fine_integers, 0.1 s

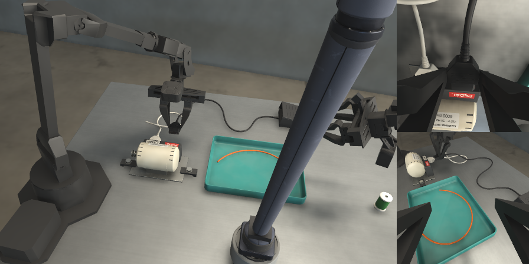R 255 -109 1034, 31 81 -49, 93 -36 0, 66. L 292 253 923, -32 -1 -95, 8 -100 -2, 30. Camera -381 59 1503, 74 14 -65, 21 -98 3
25538,-10943,103443,-19026,-13029,-11083,6600,29205,25257,92259,-30897,-1319,5027,2987

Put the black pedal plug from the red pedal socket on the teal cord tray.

25531,-10960,103425,-19039,-13009,-11072,6600,29299,25217,93127,-30897,-1319,5027,1987
